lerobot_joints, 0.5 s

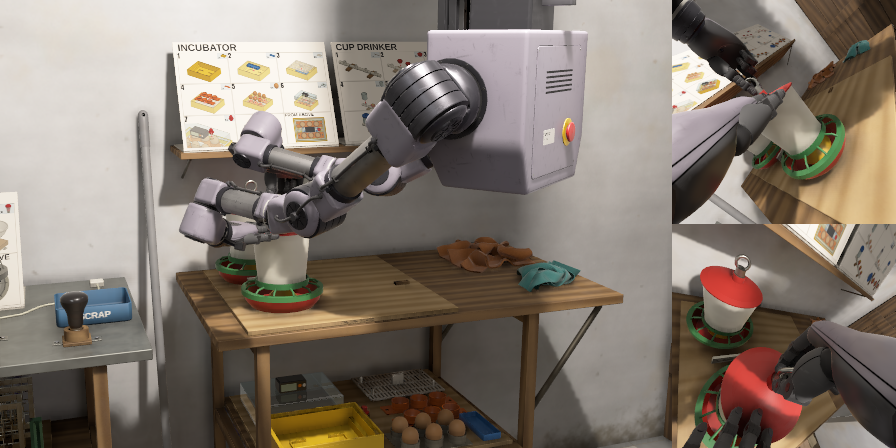R joints 52 -17 48 -49 -100 86, 657 -207 249, 1 0 -100, 15 -99 1, 11, tips 15 33 124, 21 57 125, 5 61 125, -12 42 56, -28 41 51. L joints 47 -14 44 53 -74 -86, 638 -73 146, 14 -45 -88, -5 89 -46, 30, tips 55 -104 74, 30 -143 97, 5 -154 101, -20 -145 97, -44 -122 85. Torso joints 547. Base. Camera -566 1371 641, 54 -81 -21, -83 -56 0
{"right_j1.pos": 52.3, "right_j2.pos": -17.1, "right_j3.pos": 48.1, "right_j4.pos": -48.5, "right_j5.pos": -100.5, "right_j6.pos": 85.7, "right_grip.pos": 11, "right_thumb_x.pos": 15.1, "right_thumb_y.pos": 33.1, "right_thumb_z.pos": 123.9, "right_index_x.pos": 21.3, "right_index_y.pos": 56.6, "right_index_z.pos": 124.9, "right_middle_x.pos": 5.0, "right_middle_y.pos": 61.5, "right_middle_z.pos": 125.0, "right_ring_x.pos": -11.7, "right_ring_y.pos": 42.4, "right_ring_z.pos": 56.2, "right_little_x.pos": -27.8, "right_little_y.pos": 40.5, "right_little_z.pos": 50.8, "left_j1.pos": 47.0, "left_j2.pos": -13.9, "left_j3.pos": 44.3, "left_j4.pos": 53.4, "left_j5.pos": -73.6, "left_j6.pos": -85.9, "left_grip.pos": 31, "left_thumb_x.pos": 55.5, "left_thumb_y.pos": -104.2, "left_thumb_z.pos": 74.1, "left_index_x.pos": 30.3, "left_index_y.pos": -143.4, "left_index_z.pos": 96.5, "left_middle_x.pos": 5.0, "left_middle_y.pos": -154.5, "left_middle_z.pos": 100.5, "left_ring_x.pos": -20.1, "left_ring_y.pos": -144.9, "left_ring_z.pos": 97.3, "left_little_x.pos": -44.2, "left_little_y.pos": -121.7, "left_little_z.pos": 85.1, "t1.pos": 547.2, "forward.pos": 0.0, "left.pos": 0.0, "turn_left.pos": 0.0}

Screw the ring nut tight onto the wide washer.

{"right_j1.pos": 60.5, "right_j2.pos": -16.1, "right_j3.pos": 32.8, "right_j4.pos": -43.5, "right_j5.pos": -106.7, "right_j6.pos": 105.5, "right_grip.pos": 0, "right_thumb_x.pos": 19.1, "right_thumb_y.pos": 66.0, "right_thumb_z.pos": 108.8, "right_index_x.pos": 20.3, "right_index_y.pos": 39.7, "right_index_z.pos": 117.1, "right_middle_x.pos": 5.0, "right_middle_y.pos": 43.6, "right_middle_z.pos": 116.0, "right_ring_x.pos": -11.5, "right_ring_y.pos": 41.6, "right_ring_z.pos": 56.7, "right_little_x.pos": -27.6, "right_little_y.pos": 40.6, "right_little_z.pos": 50.8, "left_j1.pos": 46.4, "left_j2.pos": -15.0, "left_j3.pos": 43.9, "left_j4.pos": 47.6, "left_j5.pos": -73.3, "left_j6.pos": -84.2, "left_grip.pos": 15, "left_thumb_x.pos": 55.5, "left_thumb_y.pos": -104.5, "left_thumb_z.pos": 74.3, "left_index_x.pos": 28.3, "left_index_y.pos": -131.4, "left_index_z.pos": 108.5, "left_middle_x.pos": 5.0, "left_middle_y.pos": -124.8, "left_middle_z.pos": 124.0, "left_ring_x.pos": -20.1, "left_ring_y.pos": -144.3, "left_ring_z.pos": 97.5, "left_little_x.pos": -44.2, "left_little_y.pos": -121.7, "left_little_z.pos": 85.1, "t1.pos": 546.4, "forward.pos": 0.0, "left.pos": 0.1, "turn_left.pos": 0.0}
